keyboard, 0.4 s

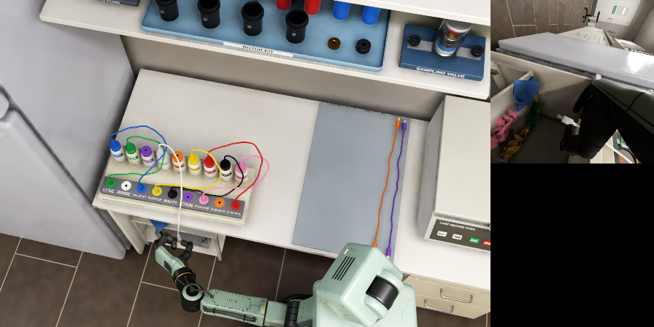R -265 1859 554, 22 42 88, -97 -3 25, 17, tips 23 31 129, 23 82 130, 8 53 89, -13 48 80. Base. Camera 2530, -2 91 41, 100 2 0

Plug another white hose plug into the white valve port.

> d4 f4 w15
